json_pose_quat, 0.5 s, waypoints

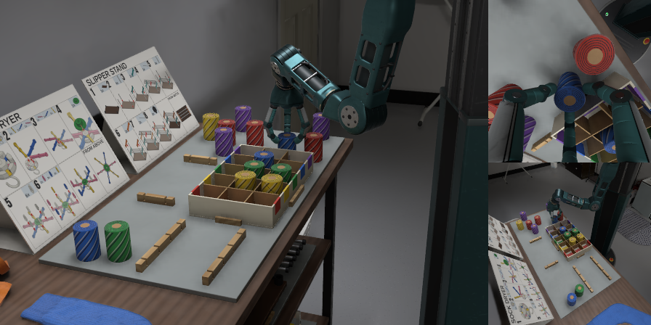R 290 -305 83, 0 0 -100, 6 100 0, 47, tips 0 -32 152, 28 16 152, -27 16 152. Base. Camera 341 1418 729, 4 -92 -39, -100 -3 -2
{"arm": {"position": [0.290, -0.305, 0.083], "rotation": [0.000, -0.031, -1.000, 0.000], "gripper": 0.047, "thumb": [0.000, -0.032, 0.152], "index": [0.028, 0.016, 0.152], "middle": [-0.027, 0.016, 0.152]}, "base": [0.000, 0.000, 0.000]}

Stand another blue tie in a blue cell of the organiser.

{"arm": {"position": [0.291, -0.275, 0.152], "rotation": [0.000, -0.014, -1.000, 0.000], "gripper": 0.029, "thumb": [0.000, -0.023, 0.149], "index": [0.015, 0.009, 0.147], "middle": [-0.014, 0.009, 0.147]}}
